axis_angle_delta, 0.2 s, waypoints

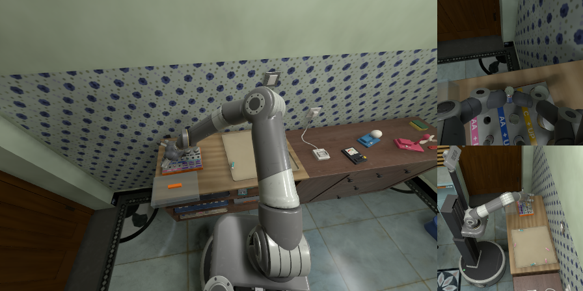R 475 524 916, 1 66 -75, 100 -1 0, 7, tips 0 -17 158, 30 117 163, 0 13 160, -30 116 163. Base. Camera 15 163 1652, 62 4 -78, 7 -100 0

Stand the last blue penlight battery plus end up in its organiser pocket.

position: 0.1 -0.4 0.1; rotation: -1.00 -0.01 0.00 8.5; gripper: 0.3; thumb: 0.0 0.1 -0.1; index: 0.0 0.0 0.0; middle: 0.0 -0.2 -0.1; ring: 0.0 0.1 -0.1
base: 0.0 0.0 0.0
